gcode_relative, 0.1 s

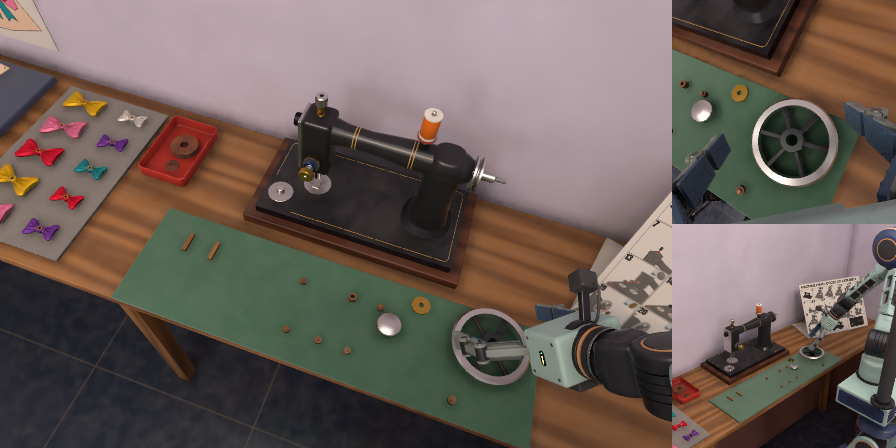R 480 -168 78, 40 36 -84, 61 -79 -5, 137. Base. Camera 143 31 750, 53 12 -84, 30 -95 6

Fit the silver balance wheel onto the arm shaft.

G91 G1 X-0.6 Y0.1 Z-3.3 A-0.6 B-0.2 C0.4 S136.8
